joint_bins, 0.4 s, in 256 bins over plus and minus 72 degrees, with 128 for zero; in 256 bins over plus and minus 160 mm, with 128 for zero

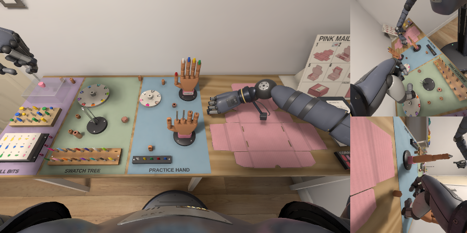R joints 54 55 -73 92 120 -49 -124, 534 -175 51, 53 35 -77, -53 85 1, 15, tips 17 25 106, 17 68 108, 7 43 74, -10 41 66, -21 39 59. L joints 84 77 -59 87 124 -101 -64, 440 409 323, 0 0 -100, -9 100 0, 14, tips 17 -26 106, 17 -68 108, 7 -44 74, -10 -40 66, -21 -39 60. Torso joints 692. Base. Head 0 56. Camera 121 0 590, 56 0 -83, 0 -100 0

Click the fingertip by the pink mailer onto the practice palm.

131 127 124 128 121 130 142 41 128 128 128 128 128 128 128 128 128 128 128 128 128 128 128 128 128 128 128 128 128 128 39 128 128 128 128 128 128 128 128 128 128 128 128 128 128 128 128 128 128 128 128 128
